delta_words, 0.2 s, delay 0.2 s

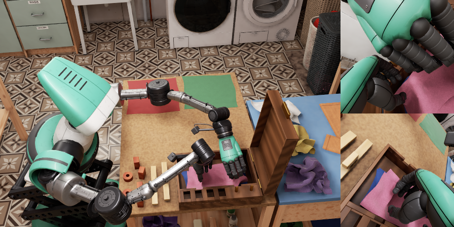R 66 1100 799, 9 98 -20, -5 21 98, 26, tips 15 26 124, 21 68 125, 4 68 125, -13 68 122, -28 70 109. L 188 1103 812, 30 93 -19, 0 20 98, 27, tips 15 -26 124, 21 -67 126, 4 -67 125, -13 -68 122, -27 -69 110. Base. Camera 1171, -3 70 72, 100 4 0

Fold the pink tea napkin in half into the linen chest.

R up 35 away 18 close 1t500500500i500500500m500501500r500500501l500499500 L left 1 up 35 away 17 tipaway 0 close 1t500501500i500500499m500500500r500501500l500500500 B500500500
